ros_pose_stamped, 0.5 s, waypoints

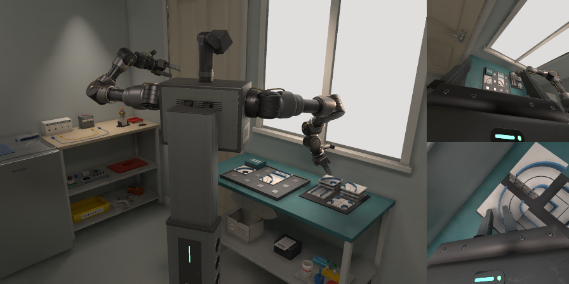R 547 -537 922, 23 -49 -84, -91 -42 0, 22. L 499 344 1432, 64 -68 -36, -55 -73 41, 110. Base. Camera -1347 -480 1690, 90 29 -32, 31 -95 0
right_pose: {position: {x: 0.5465, y: -0.5371, z: 0.9215}, orientation: {x: 0.810, y: -0.515, z: 0.236, w: 0.150}}
right_gripper: {position: 0.0219}
left_pose: {position: {x: 0.4994, y: 0.3437, z: 1.4320}, orientation: {x: 0.810, y: -0.152, z: 0.456, w: 0.337}}
left_gripper: {position: 0.1100}
base: {forward: 0.0000, left: 0.0000, turn_left: 0.000}

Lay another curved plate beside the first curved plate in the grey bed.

right_pose: {position: {x: 0.5470, y: -0.5371, z: 0.8933}, orientation: {x: 0.810, y: -0.515, z: 0.236, w: 0.150}}
left_pose: {position: {x: 0.4996, y: 0.3439, z: 1.4320}, orientation: {x: 0.810, y: -0.152, z: 0.456, w: 0.337}}
